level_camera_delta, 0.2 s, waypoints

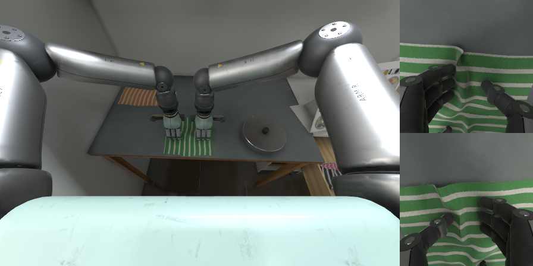R 18 577 360, 0 100 -1, -1 -1 -100, 35, tips 0 -28 144, 23 27 146, 0 25 146, -23 27 146. L -121 575 361, 0 100 -2, 0 2 100, 39, tips 0 31 145, 23 -25 147, 0 -25 147, -23 -25 147. Base. Head 0 58. Camera 1374, 0 85 53, 100 0 0

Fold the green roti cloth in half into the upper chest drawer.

R500502500500500500491t500505499i500497499m500497499r500497499 L500501499499500500488t500491498i500503499m500503499r500504499 B500500500 E501500
